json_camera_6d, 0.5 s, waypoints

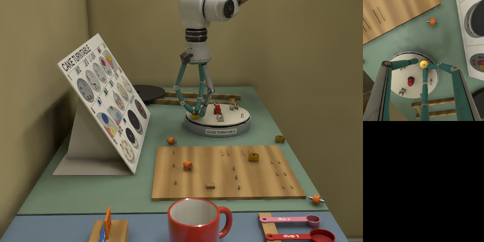R 43 -29 1216, 1 94 35, -60 -27 75, 26, tips 0 -23 200, 3 16 197, -12 13 199. Base. Camera 459, -1 -94 -35
{"arm": {"position": [0.043, -0.029, 1.216], "rotation": [-0.798, 0.219, -0.561, -0.602, -0.269, 0.752], "gripper": 0.026, "thumb": [0.000, -0.023, 0.200], "index": [0.003, 0.016, 0.197], "middle": [-0.012, 0.013, 0.199]}, "base": [0.000, 0.000, 0.000]}

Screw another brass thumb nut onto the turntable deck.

{"arm": {"position": [0.045, -0.041, 1.210], "rotation": [-0.794, 0.223, -0.565, -0.607, -0.266, 0.749], "gripper": 0.038, "thumb": [0.000, -0.025, 0.200], "index": [0.022, 0.012, 0.200], "middle": [-0.021, 0.013, 0.200]}, "base": [0.000, 0.000, 0.000]}
